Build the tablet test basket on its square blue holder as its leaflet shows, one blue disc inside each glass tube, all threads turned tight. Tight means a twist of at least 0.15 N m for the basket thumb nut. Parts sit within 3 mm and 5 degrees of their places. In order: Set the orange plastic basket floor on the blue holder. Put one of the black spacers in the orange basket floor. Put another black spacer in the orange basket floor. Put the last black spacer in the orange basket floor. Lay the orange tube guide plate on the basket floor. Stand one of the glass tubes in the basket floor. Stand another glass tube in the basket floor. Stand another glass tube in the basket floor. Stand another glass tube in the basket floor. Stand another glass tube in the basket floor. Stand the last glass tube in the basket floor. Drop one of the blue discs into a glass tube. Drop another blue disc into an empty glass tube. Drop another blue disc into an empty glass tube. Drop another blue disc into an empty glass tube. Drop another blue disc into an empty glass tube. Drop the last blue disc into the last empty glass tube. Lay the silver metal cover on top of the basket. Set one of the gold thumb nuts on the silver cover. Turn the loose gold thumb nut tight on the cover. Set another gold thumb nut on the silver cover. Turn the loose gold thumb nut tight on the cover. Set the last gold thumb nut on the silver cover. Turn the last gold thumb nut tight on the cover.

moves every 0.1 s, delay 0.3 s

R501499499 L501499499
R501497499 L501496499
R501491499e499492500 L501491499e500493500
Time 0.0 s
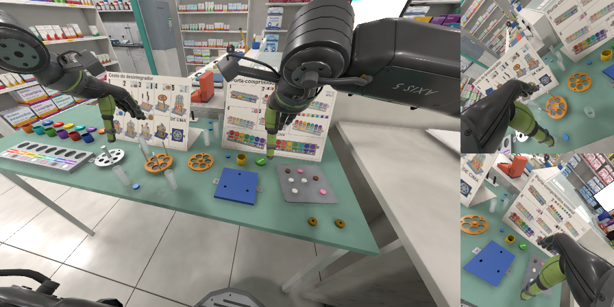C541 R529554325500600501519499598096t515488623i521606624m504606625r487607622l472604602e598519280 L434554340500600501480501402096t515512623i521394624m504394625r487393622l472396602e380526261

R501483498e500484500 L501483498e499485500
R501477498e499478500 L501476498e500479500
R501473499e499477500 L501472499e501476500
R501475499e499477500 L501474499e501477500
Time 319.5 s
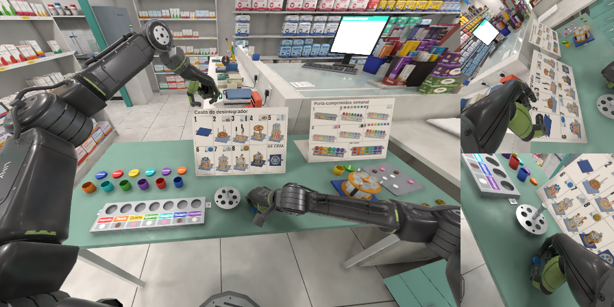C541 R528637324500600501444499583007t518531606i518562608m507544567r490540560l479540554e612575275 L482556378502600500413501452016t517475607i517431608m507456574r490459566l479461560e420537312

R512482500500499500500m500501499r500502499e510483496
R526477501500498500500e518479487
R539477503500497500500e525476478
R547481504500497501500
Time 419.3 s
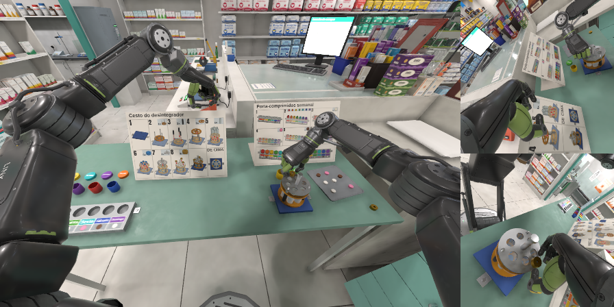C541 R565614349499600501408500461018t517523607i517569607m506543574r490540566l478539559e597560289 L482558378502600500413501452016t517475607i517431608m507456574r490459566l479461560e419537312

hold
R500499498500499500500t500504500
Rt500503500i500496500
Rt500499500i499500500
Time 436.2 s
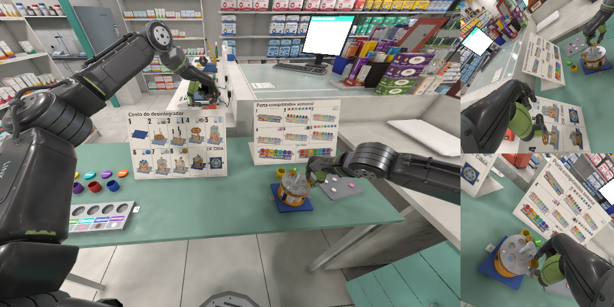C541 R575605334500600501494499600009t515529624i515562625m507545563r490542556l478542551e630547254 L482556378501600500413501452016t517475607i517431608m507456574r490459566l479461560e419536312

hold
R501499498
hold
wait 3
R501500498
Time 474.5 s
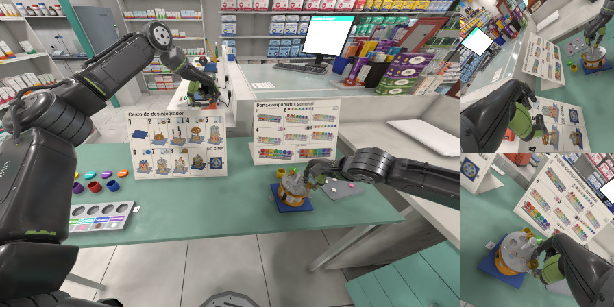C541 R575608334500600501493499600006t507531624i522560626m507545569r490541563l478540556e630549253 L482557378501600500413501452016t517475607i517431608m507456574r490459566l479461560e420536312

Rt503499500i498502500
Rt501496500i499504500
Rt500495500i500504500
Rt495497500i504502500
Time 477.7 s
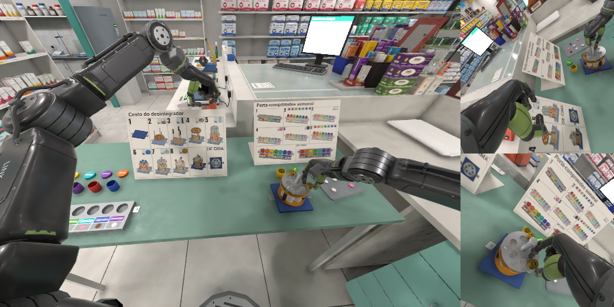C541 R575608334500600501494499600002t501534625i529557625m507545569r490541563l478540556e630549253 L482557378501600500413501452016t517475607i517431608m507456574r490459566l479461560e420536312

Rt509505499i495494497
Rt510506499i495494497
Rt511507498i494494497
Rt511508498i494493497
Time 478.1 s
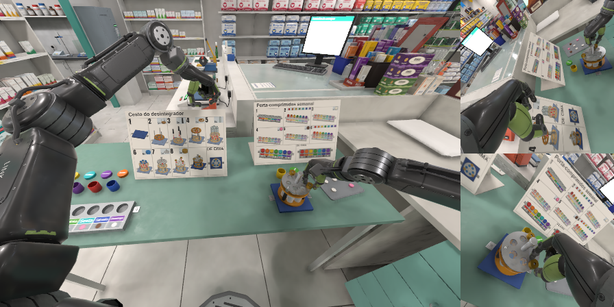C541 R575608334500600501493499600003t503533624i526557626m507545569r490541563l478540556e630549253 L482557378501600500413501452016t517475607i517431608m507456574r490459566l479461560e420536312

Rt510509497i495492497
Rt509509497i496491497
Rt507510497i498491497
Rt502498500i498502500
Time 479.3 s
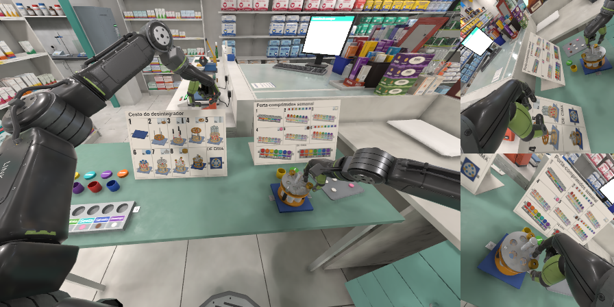C541 R575608334500600501493499600014t506526625i524565626m507545569r490541563l478540556e630549253 L482556378502600500413501452016t517475607i517431608m507456574r490459566l479461560e420536312

Rt508510499i494490497
Rt509506500i495493498
hold
Rt509505499i495494498
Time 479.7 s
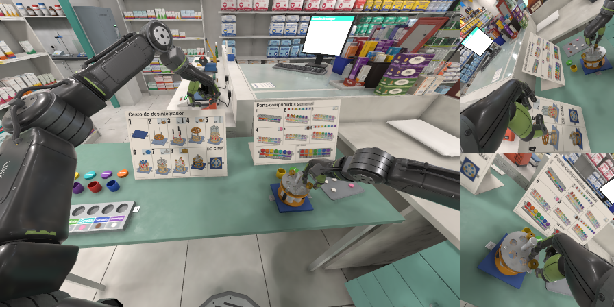C541 R575608334500600501494499600001t502535624i528556625m507545569r490541563l478540556e630549253 L482557378501600500413501452016t517475607i517431608m507456574r490459566l479461560e420536312

R500500499t510506498i495494497
Rt510506498i494494497
Rt511507498i495493497
Ri495493497
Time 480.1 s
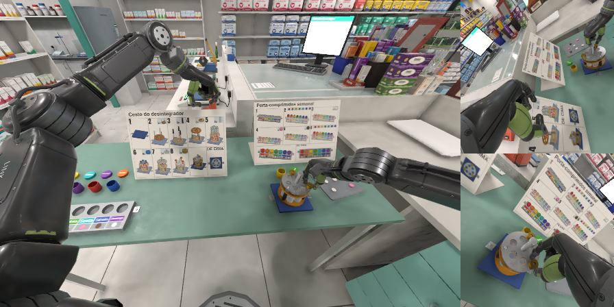C541 R575608334500600501493499600003t504533624i525558626m507545569r490541563l478540556e630549253 L482557378501600500413501452016t517475607i517431608m507456574r490459566l479461560e420536312

Rt510509497i496492497
Ri497491497
Rt504499500i497501500
Rt502496500i499504500
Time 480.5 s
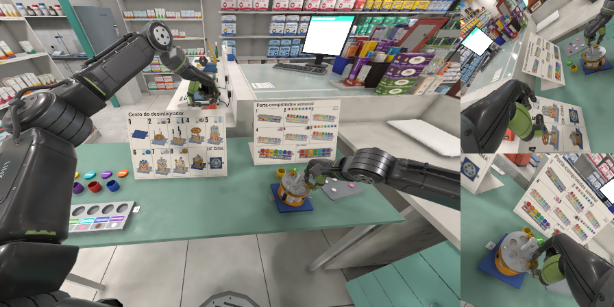C541 R576608334500600501493499600008t510530624i519561626m507545569r490541563l478540556e630549253 L482557378501600500413501452016t517475607i517431608m507456574r490459566l479461560e420536312

Rt501495500i500505500
Rt496497500i503503500
Rt490500500i508499500
Rt486505500i512495500
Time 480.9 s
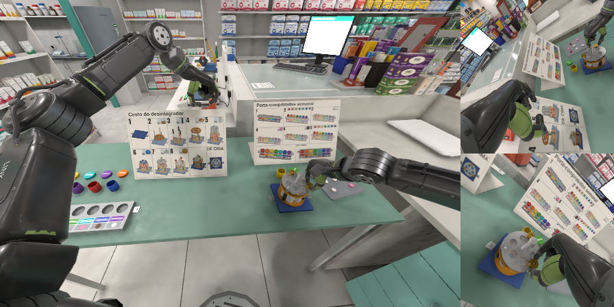C541 R576608333500600501493499600012t515527624i516564626m507545569r490541563l478540556e630549253 L482557378501600500413501452016t517475607i517431608m507456574r490459566l479461560e419536312

Rt488507500i512493500
Rt495508499i506493499
Rt503509499i499491498
Rt507510499i494490497
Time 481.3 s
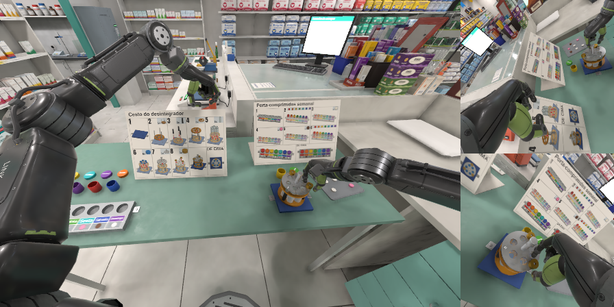C541 R576609333500600501493499600012t503527624i526563626m507545569r490541563l478540556e630549253 L482556378501600500413501452016t517475607i517431608m507456574r490459566l479461560e420536312

Rt509507500
hold
Rt509505499i496494498
Rt509506499i495494498
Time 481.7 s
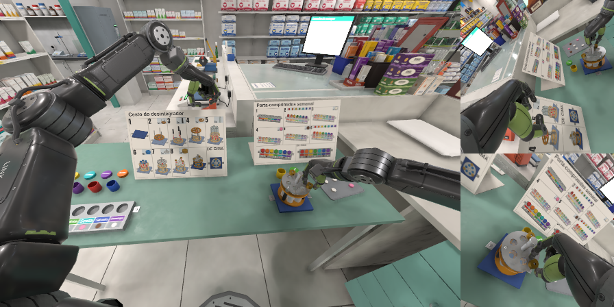C541 R575608333500600501493499600001t502535624i528556625m507545569r490541563l478540556e630549253 L482557378501600500413501452016t517475607i517431608m507456574r490459566l479461560e420536312

Rt510506498i494494497
Rt510507498i494494497
Rt510508498i494493497
Rt509509497i495492497
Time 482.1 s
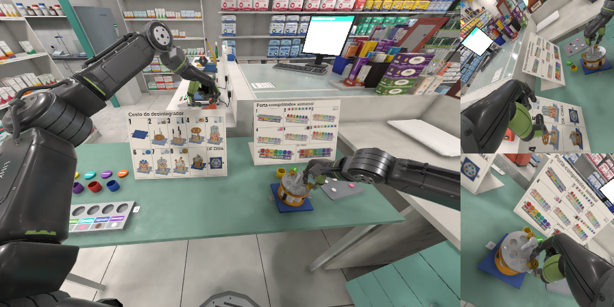C541 R575608334500600501493499600004t505532624i525558626m507545569r490541563l478540556e630549253 L482557378501600500413501452016t517475607i517431608m507456574r490459566l479461560e420536312

Rt508509497
Rt504500500i497500500
Rt502497500i499503500
Rt501495500i499505500
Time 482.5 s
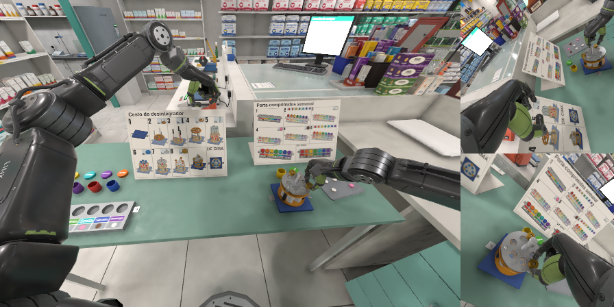C541 R576608334500600501493499600009t512530624i517562626m507545569r490541563l478540556e630549253 L482557378501600500413501452016t517475607i517431608m507456574r490459566l479461560e420536312

Rt499496500i502503500
Rt493499500i507501500
Rt488504500i512497500
Rt486507500i512494500
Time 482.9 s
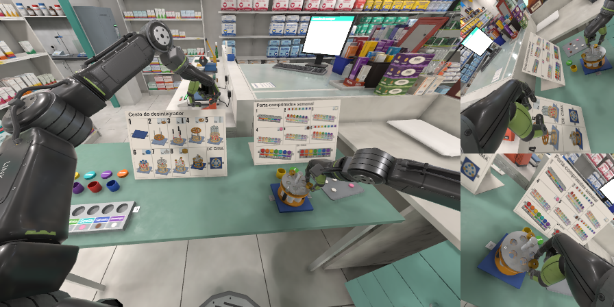C541 R576608333500600501493499600014t515526624i516565626m507545569r490541563l478540556e630549253 L482556378501600500413501452016t517475607i517431608m507456574r490459566l479461560e419536312

Rt492508499i508493499
Rt499508499i501492499
Rt506510499i496490498
Rt508510499i494490497
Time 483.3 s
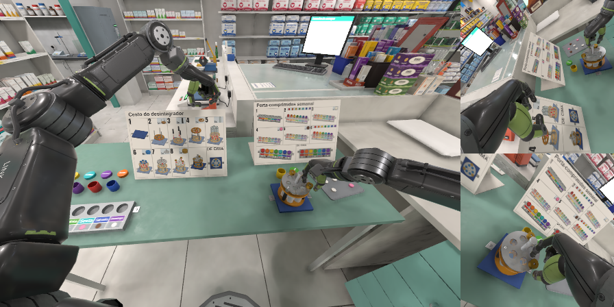C541 R576608333500600501494499600009t501529625i529562626m507545569r490541563l478540556e630549253 L482557378501600500413501452016t517475607i517431608m507456574r490459566l479461560e419536312

Rt508506500i495493498
Rt508505500
Rt509505499i495494498
Rt510505498i495494497
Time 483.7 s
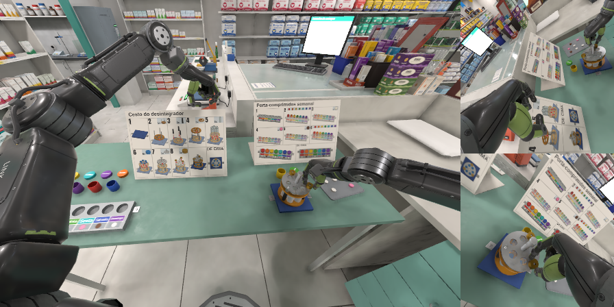C541 R575608333500600501493499600000t502535624i528556625m507545569r490541563l478540556e630549253 L482556378501600500413501452016t517475607i517431608m507456574r490459566l479461560e420536312

Rt511506498i494494497
Rt511507498i494493497
Rt510508498i494492497
Rt509509497
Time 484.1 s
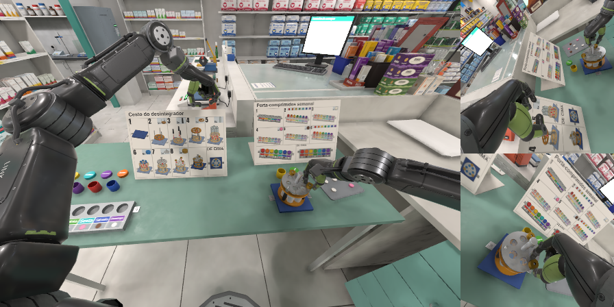C541 R576608334500600501493499600005t506532624i524559626m507545569r490541563l478540556e630549253 L482557378501600500413501452016t517475607i517431608m507456574r490459566l479461560e420536312

Ri498491497
Rt502499500i498501500
Rt501496500i499504500
Rt500495500i500505500
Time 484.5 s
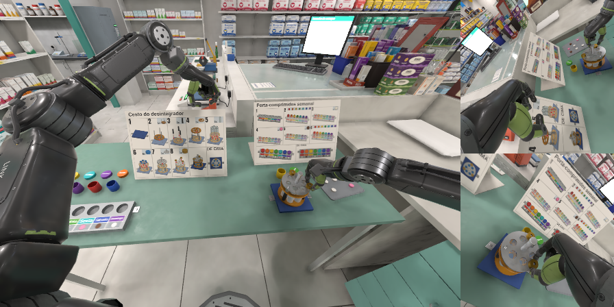C541 R576608334500600501493499600009t513529624i517562626m507545569r490541563l478540556e630549253 L482557378501600500413501452016t517475607i517431608m507456574r490459566l479461560e419536312

Rt496497500i505503500
Rt490501500i510499500
Rt486506500i513495500
Rt488507499i511493499
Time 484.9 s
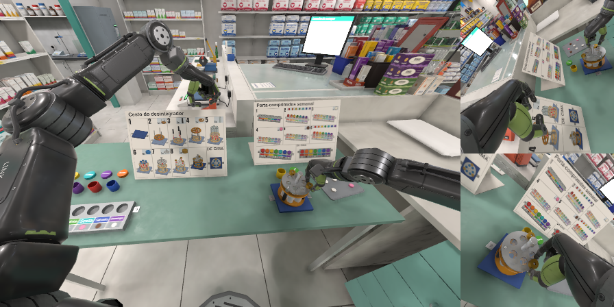C541 R576608333500600501493499600015t514525624i516566626m507545569r490541563l478540556e630549253 L482556378501600500413501452016t517475607i517431608m507456574r490459566l479461560e419536312

Rt496508499i504492499
Rt504509499i498491498
Rt508511500i494489498
Rt509506500i495493498
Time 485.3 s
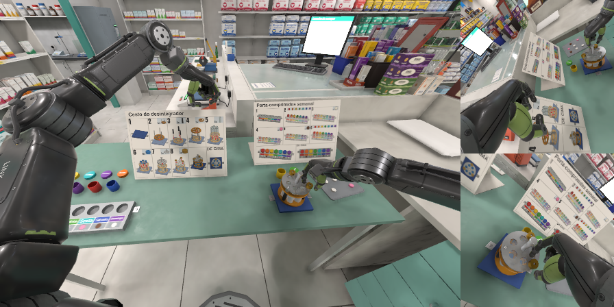C541 R576608333500600501494499600007t500531624i530561625m507545569r490541563l478540556e630549253 L482557378501600500413501452016t517475607i517431608m507456574r490459566l479461560e419536312

Ri495494498
Rt509505499
Rt509505498i495494497
Rt510506498i494494497
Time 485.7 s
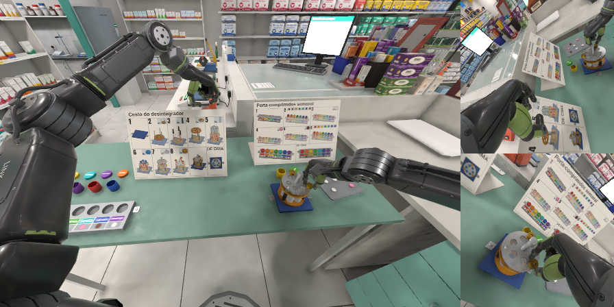C541 R575608334500600501493499600001t503535624i528556625m507545569r490541563l478540556e630549253 L482556378501600500413501452016t517475607i517431608m507456574r490459566l479461560e420536312

Rt511507498i494494497
Ri494493497
Rt510509498
Ri497491497
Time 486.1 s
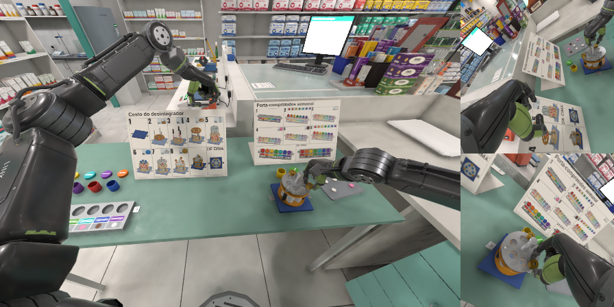C541 R576608334500600501493499600006t506531624i523559626m507545569r490541563l478540556e630549253 L482557378501600500413501452016t517475607i517431608m507456574r490459566l479461560e420536312

Rt505499500i497501500
Rt503496500i498503500
Rt503495500i499505500
Rt498497499i502503499
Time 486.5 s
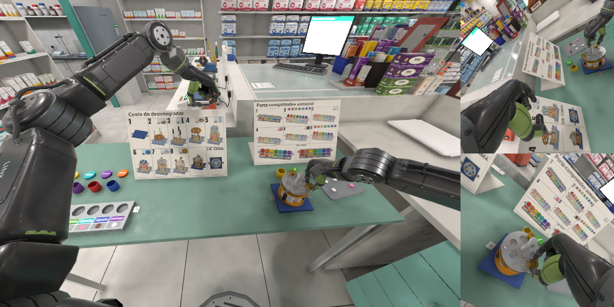C541 R576608334500600501493499600009t512530625i517562626m507545569r490541563l478540556e630549253 L482557378501600500413501452016t517475607i517431608m507456574r490459566l479461560e420536312

Rt492500500i508500500
Rt487504500i512496500
Rt487507500i512493500
Rt493508499i507493499
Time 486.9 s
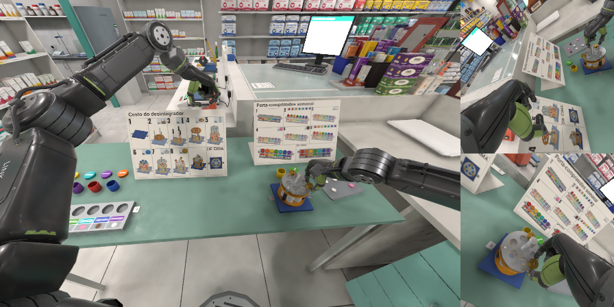C541 R576608333500600501493499600015t513525624i517566625m507545569r490541563l478540556e630549253 L482556378501600500413501452016t517475607i517431608m507456574r490459566l479461560e420536312

Rt501509500i500492499
Rt507510499i495490498
Rt508510499i494490498
Rt508505499i495493498
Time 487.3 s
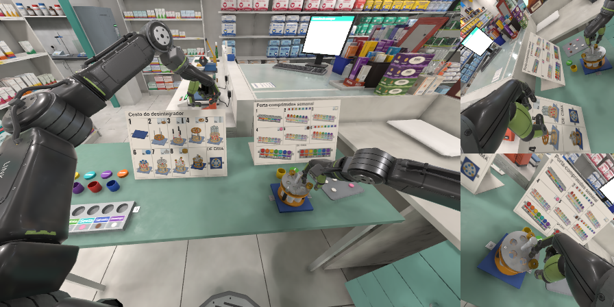C541 R576608333500600501494499600005t500532624i530559625m507545569r490541563l478540556e630549253 L482557378501600500413501452016t517475607i517431608m507456574r490459566l479461560e420536312

Rt508505499i495494497
Rt509505499
Rt510505499i495494497
Rt512505498i495494497
Rt512506498i494494497
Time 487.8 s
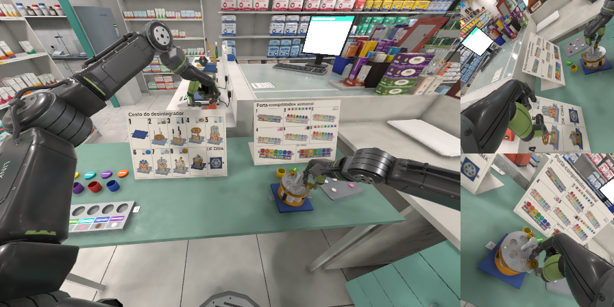C541 R575608334500600501493499600001t503535624i526557626m507545569r490541563l478540556e630549253 L482557378501600500413501452016t517475607i517431608m507456574r490459566l479461560e420536312

Rt513507498i495493497
Ri496492497
hold
Rt506497500i498502500
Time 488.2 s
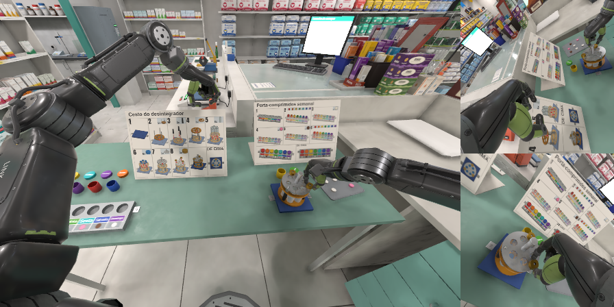C541 R575608334500600501493499600006t506532623i521560625m507545569r490541563l478540556e630549253 L482557378502600500413501452016t517475607i517431608m507456574r490459566l479461560e420536312

Rt505495500i498505500
Rt503495500i500505500
Rt495498500i505502500
Rt489502500i511498500
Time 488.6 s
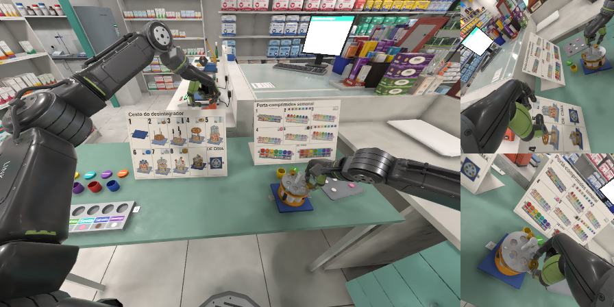C541 R575608334500600501493499600009t511529624i517562625m507545569r490541563l478540556e630549253 L482557378502600500413501452016t517475607i517431608m507456574r490459566l479461560e420536312

Rt487506500i513494500
Rt490508500i509493500
Rt497508500i502492499
Rt504510499i496491498
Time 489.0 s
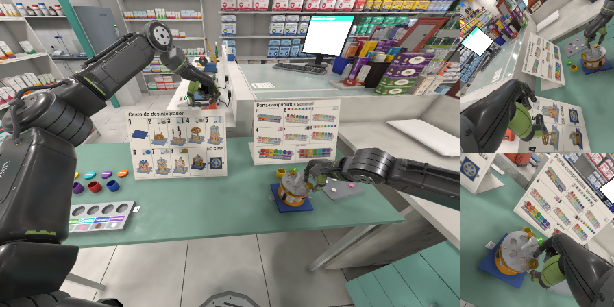C541 R576608333500600501493499600015t509525624i521566626m507545569r490541563l478540556e630549253 L482556378501600500413501452016t517475607i517431608m507456574r490459566l479461560e419536312

Rt508510499i494490497
Rt509506500i496493498
hold
Ri496494498
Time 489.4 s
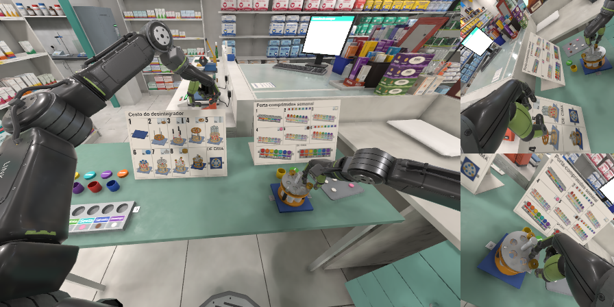C541 R576608333500600501494499600001t501535624i528557625m507545569r490541563l478540556e630549253 L482557378501600500413501452016t517475607i517431608m507456574r490459566l479461560e420536312

Rt509505499
Ri495494498
Ri496494497
Rt510505499i496494497
Rt511506499
Rt511506499
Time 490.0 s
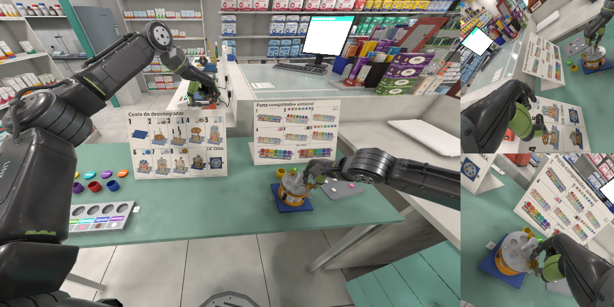C541 R575608334500600501493499600002t503534624i525557626m507545569r490541563l478540556e630549253 L482557378502600500413501452016t517475607i517431608m507456574r490459566l479461560e420536312

Rt508506499
Rt505501500i499499499
Rt503495501i501505500
Rt503493501i501506500
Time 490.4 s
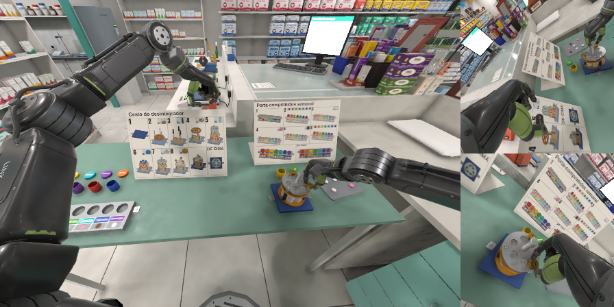C541 R575608333500600501493499600004t504533623i523559625m507545569r490541563l478540556e630549253 L482557378502600500413501452016t517475607i517431608m507456574r490459566l479461560e420536312

Rt504494501i499505500
R499499499t505496500i495503500
Rt507498500i493502500
Rt507498500i494501500
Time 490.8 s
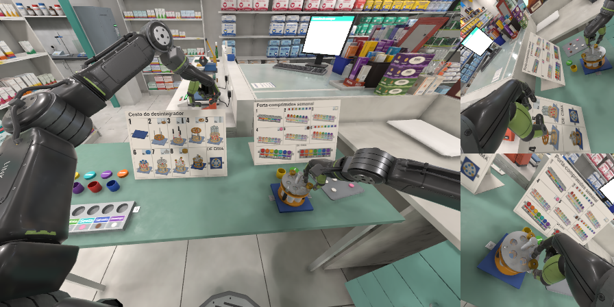C541 R576608334500600501493499600010t506529624i523563625m507545569r490541563l478540556e630549253 L482557378501600500413501452016t517475607i517431608m507456574r490459566l479461560e420536312

Rt500501500i501501500m500500501
Rt502501500i499501500m500499504r500500502l500499502
Ri498501500m500499505l501498503
Rt502496500i497504500r500500502
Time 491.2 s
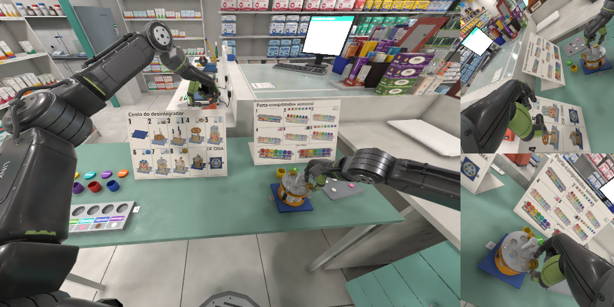C541 R576609334500600501494499600016t513525624i517566625m507545569r490541563l478540556e630549253 L482557378501600500413501452016t517475607i517431608m507456574r490459566l479461560e420536312

R500495499i499504500l500500502
R500491499r500499501l500500501
Rr500499501e499494501
R499497499
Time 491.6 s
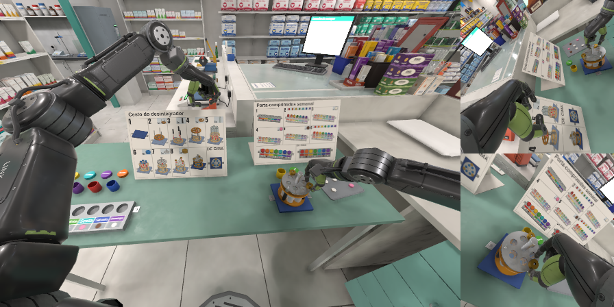C541 R575609334500600501494499600016t515525624i515568625m507544574r490541565l479539559e630549253 L482557378501600500413501452016t517475607i517431608m507456574r490459566l479461560e420536312

R499498499
hold
hold
Rt500497501i499505501
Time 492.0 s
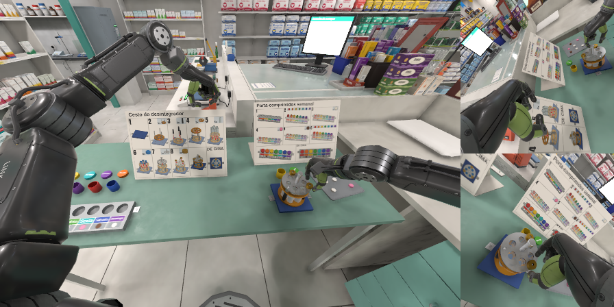C541 R575607334500600501493499600021t515522624i515571625m507544574r490540566l479539560e630547253 L482557378502600500413501452016t517475607i517431608m507456574r490459566l479461560e419537312

Rt500486502i499516502
Rt501475501i500526500
Rt501471498i501525498
Rt501479497i501518497
hold
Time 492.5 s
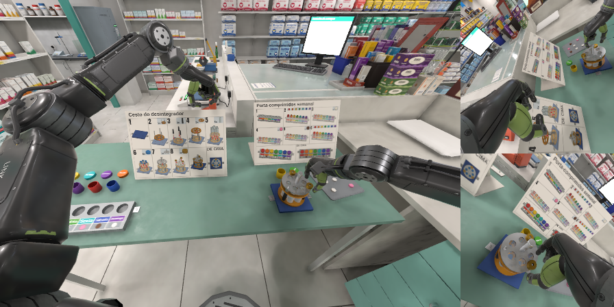C541 R575606334500600501493499600035t514514626i514582627m507544574r490540566l479539560e630547253 L482557378501600500413501452016t517475607i517431608m507456574r490459566l479461560e419537312

Rt500496499i500504499
hold
hold
Rt500505501i500495501
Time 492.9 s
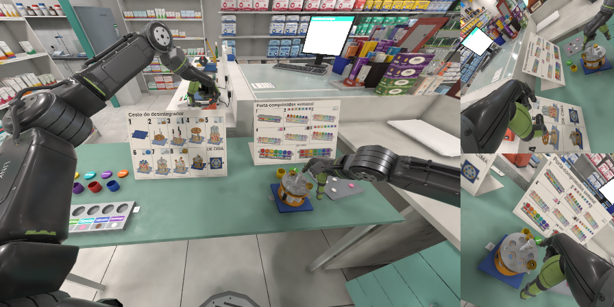C541 R575607334500600501494499600071t516488623i515604624m507544574r490540566l479539560e630547253 L482557378501600500413501452016t517475607i517431608m507456574r490459566l479461560e419537312

Rt500513502i500485502
R500499499t500514501i500484498
Rt500511501i500487494
Ri501487482
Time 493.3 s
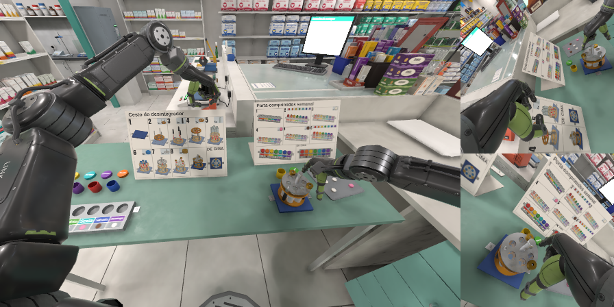C541 R575607334500600501494499600068t515490623i515602625m507544574r490540566l479539560e630547253 L482557378501600500413501452016t517475607i517431608m507456574r490459566l479461560e419537312

Ri501489485
Rt500500497i501490490
Rt500504494i501490498
Rt499509487i500495500
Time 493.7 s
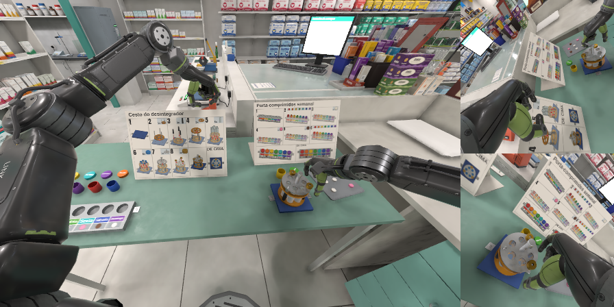C541 R576607334500600501493499600043t516504626i516580613m507544574r490540566l479539560e630547253 L482557378501600500413501452016t517475607i517431608m507456574r490459566l479461560e419537312

Rt500511483i500496500
Rt500510487
Rt501509493
Rt501509498i500499500
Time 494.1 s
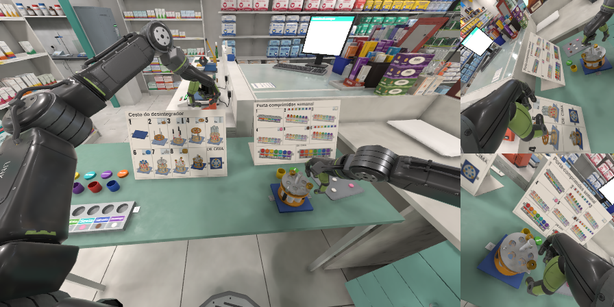C541 R576607334500600501494499600031t515511616i517570608m507544574r490540566l479539560e630547253 L482557378501600500413501452016t517475607i517431608m507456574r490459566l479461560e419537312

Rt500500499i500497499m500500499l500500499
Rt501500500i500499500m499500500l501500500
Rt501501500
Ri500501500
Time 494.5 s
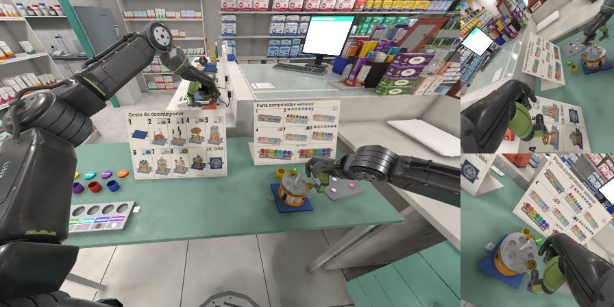C541 R576607334500600501494499600019t516523606i517569608m507544574r490540566l479539560e630547253 L482557378501600500413501452016t517475607i517431608m507456574r490459566l479461560e419537312

Rt500501500
Rt500502500
R500500499
R500501499t500502500
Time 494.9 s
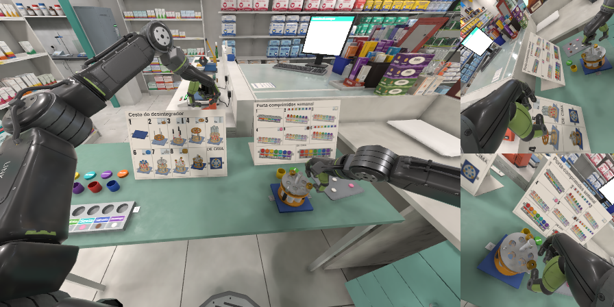C541 R576607334500600501494499600018t517523606i517568607m506544574r490540566l479539560e630547253 L482557378501600500413501452016t517475607i517431608m507456574r490459566l479461560e419537312

R500502499
R500503499
R500505499
R500505499
R500506499
